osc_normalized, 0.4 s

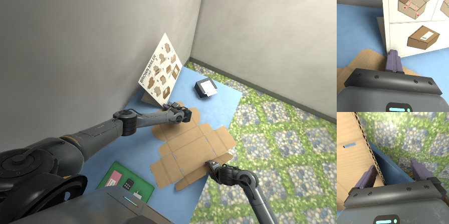R 300 -231 812, 4 4 -100, -58 -81 -5, 94. L 525 232 831, 19 80 -57, 97 -22 1, 0. Base. Camera 210 27 1674, 32 18 -93, 49 -87 0

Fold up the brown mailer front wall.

[0.000, 0.000, 0.000, 0.000, 0.000, 0.000, -1.00, 0.000, 0.000, 0.000, 0.000, 0.000, 0.000, 1.00, 0.000, 0.000, 0.000]
